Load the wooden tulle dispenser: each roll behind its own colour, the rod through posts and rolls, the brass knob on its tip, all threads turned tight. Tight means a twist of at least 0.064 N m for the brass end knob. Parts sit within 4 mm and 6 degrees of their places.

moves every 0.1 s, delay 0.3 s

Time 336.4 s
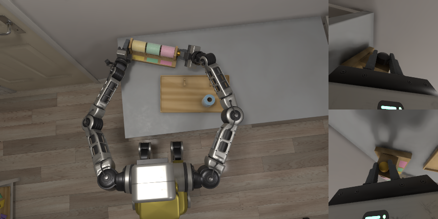C580 R520759374443571541483539409027e574726284 L447758391518517597503401517033e407755272

R503500502519501496500 L500501500482500504500
R502500502525500495500 L499503500476500505500e495454513
R501499501528500494500 L498504499473499506500
R501499501530500494500 L498504499471499506500
R499498501529500495500 L499502498472500506500
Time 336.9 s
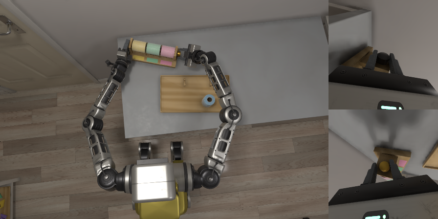C580 R520759375445566551484552416035e580727281 L447758391518530594506405529033e406747274

R499499500524500496500 L501501498477500505500
R499498500517499497485 L502501498484500503500
R500499500502499500500e501506500 L501500500498500500500
R500500500488500502500e495499503 L500499501511500498500
R499500500478500504500 L498499501521500496500
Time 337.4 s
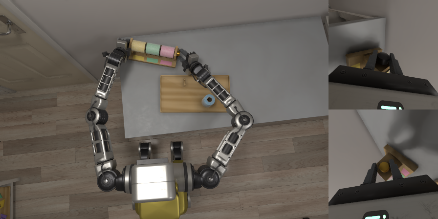C580 R520759375449540577490586449032e590728275 L446760390513569571513428568033e421731281

R500501500472500505500 L499498501527500494500
R500501499471500506493 L500498501528501494500
R500500498472501506500 L501497501527501495500
R500500499475501505500 L501497500525501495500e500546487
R500500499479500505500 L501497499522501496500
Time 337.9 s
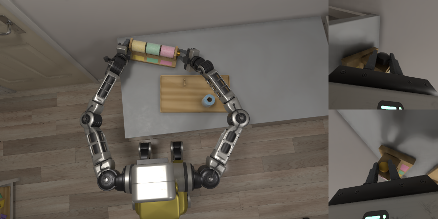C580 R520759375445563555485557419027e582727280 L446759390517537591506407536033e406743275

R500500499488500503510 L501498499513501498500
R500500501504501500508 L501500500497501501500
R500499502517501497500 L501501500485501504500
R502501501523501495500 L499502499478500505500e492453512
R501500501525500495500 L497503499475499505500e504461513
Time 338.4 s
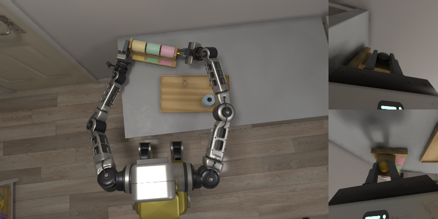C580 R519759374442572537483534407035e570725285 L447758390519511598502401511033e407757271

R501499501528500495500 L498503499473499506500
R501499501529500494500 L500503499471500506500
R500498500526500495500 L501502498475500505500
R499498500521499496486e510506494 L501501498480500504500
R499499500508499498500e503509499 L501500499492500501500
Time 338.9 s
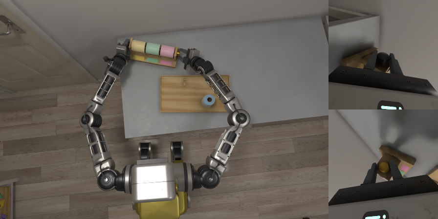C580 R520759375449548571488578439035e588727277 L446759390515560578512420559033e412736278

R500500500493500502500 L501499500507500499500
R499501501482501504500e490498507 L499499502518500496500
R499501500474500505500 L499498502525500495500
R500501499471500506492 L500498501528501494500
R500501499473500506500 L501498500527501494500
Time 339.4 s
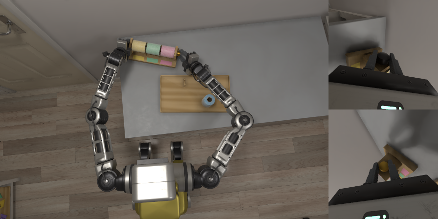C580 R520759375449549571488578438027e588728277 L446759390514560579511420558033e414734279

R500501499475500505500 L502497500525501495500e495545487
R500501499477501505500 L502497500523501496500
R499500499481501504510 L501497500519501497500
R499500500496500501508 L501499499505501500500
R500500502512500498500 L501501499490501502500
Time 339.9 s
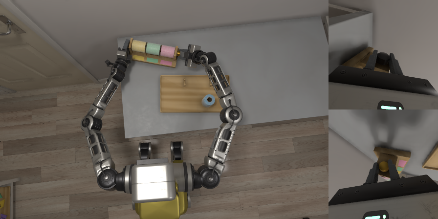C580 R520759374442572539483536408027e573726284 L447758391518514597502401514033e406755272

R503501502520501496500 L500501500480500505500
R501499501524501495500 L498502500476500505500e498455512
R500499501527501494500 L497503499474499506500e511466513
R500499502529500494500 L499503499472500506500
R500498501528499495500 L501503498472500506500
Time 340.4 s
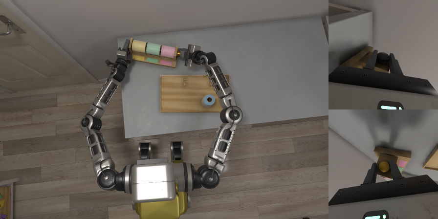C580 R520759375445565553484554417035e581727281 L447758390518532593506405531033e405744274

R500498500524500496500 L501502498477500505500
R499498500515500497486 L501501498486500503500
R499499500499500500500e500504500 L500500500501500500500
R500501500485500503500e493501505 L499499502515500497500
R500501500476500505500 L498499502524500495500
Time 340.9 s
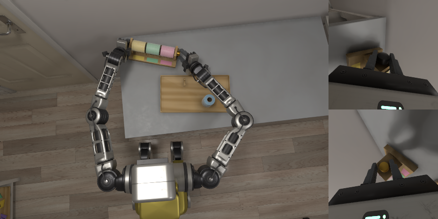C580 R520759375450540577490585449028e590728275 L447760390514570570514428568033e421730281

R500501499472500506493 L499498501528500494500
R500501499472500506500 L500498500527500494500
R500501499473500506500 L501497500526501495500e490542486
R500500499476500505500 L501496500524502496500
R500500499479501504510 L501497499521501496500
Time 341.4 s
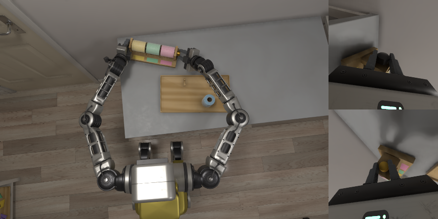C580 R519759375444566550484551415027e581727280 L447759391517530594505405530033e406743275

R500500499491501502508 L501498499510501498500
R500500500508500499500 L501501499494501501500
R503500502519500496500 L500501500483500504500
R502499502523501495500 L499502500477500505500e496453513
R501499501526501495500 L497503499474500505500e506461512
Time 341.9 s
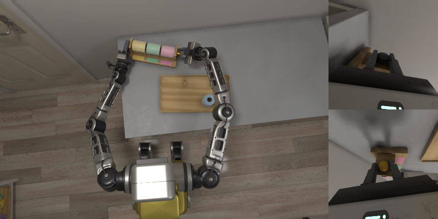C580 R519759374442572538483535408035e572726284 L447758390519512597502401512033e406756271

R501499501529500494500 L499504498472500506500
R500499501529500494500 L501503498472500506500
R499499500525499495500 L501502498476500505500
R499498500519499497486 L501501498482500504500
R500499500504500500500e502509500 L501500500496500501500
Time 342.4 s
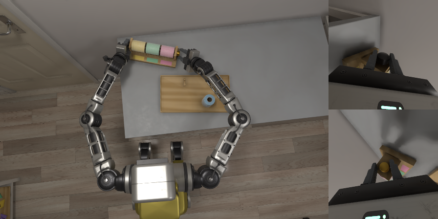C580 R520759375449550570488577437035e588727277 L446759390515558580511419557033e412734279

R500500500489500502500e495501503 L501499501511500498500
R499501500478500504500 L499499502522500495500
R499501500472500506492 L499498501527500494500
R499501499471500506500 L501497500528501494500
R500501499472500506500 L503497500527502495500e488543486
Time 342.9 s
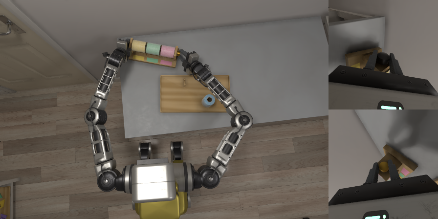C580 R520759375448551569488575435027e588728277 L446759390515556581510417555033e412735279

R499501499475500505500 L502497500525501495500
R499500499478500505500 L502497500522501496500
R498500499484501504500 L501498500516501497500
R498500499493501502500
L501500500502500500500
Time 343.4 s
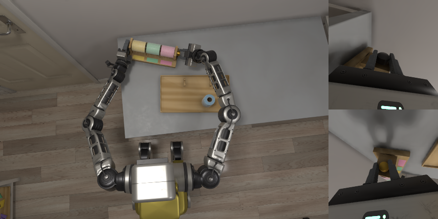C580 R520759374442573536483532407027e570726285 L447758390519511598502401510033e407757271

R499500501500500500500 L501499500
hold
hold
R499500500
hold
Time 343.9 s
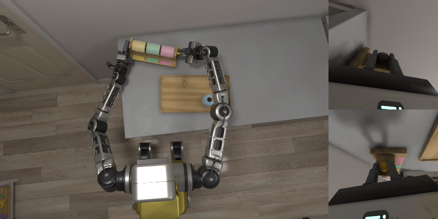C580 R520759374440574531482525405027e565725286 L446758390519504598500400504033e409762270

hold
R500500501508500498510 L502500500493500502500
R500500502516500496508 L502501500484500504500
R501500501521501496500 L500502500478500505500e490453512
R501500501524501496500 L498503500476499505500e501460512
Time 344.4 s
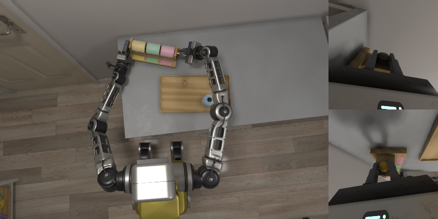C580 R519759374441573535483530406037e568725285 L447758390519508598501400508033e408759271

R501499501526500495500 L498503499474499506500
R500498502527500494500 L499503499472500506500
R500498501525500495500 L499502498474500505500
R500499500521499497485 L501501498479500504500
R500499500508499499500 L501500499492500501500
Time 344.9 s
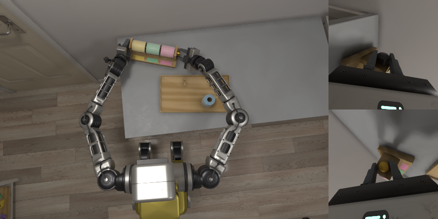C580 R520759375448555565487570430035e586727278 L446759390516552584510415551033e410737278

R500500500492500501500 L501499500507500498500
R498501500481500503500 L499499502519500496500
R499501499475500505493 L500498502525500495500
R499501499472500506500 L501498501526501495500
R499501499472500506500 L502498500526501495500e487540486
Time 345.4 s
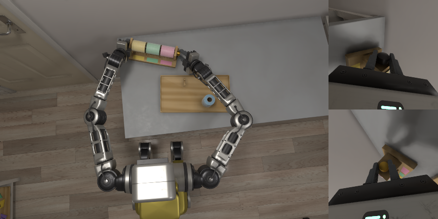C580 R520759375447556564487569429027e587727277 L446759390515552584510414551033e412735278

R499501499475500505500 L502497499524501495500e499548487
R499501499479501505510 L502497499520502496500
R499500500492501502508 L502498500508501499500
R500500501508500498500 L501501500493500501500
R502500502520501496500 L500501500482500504500
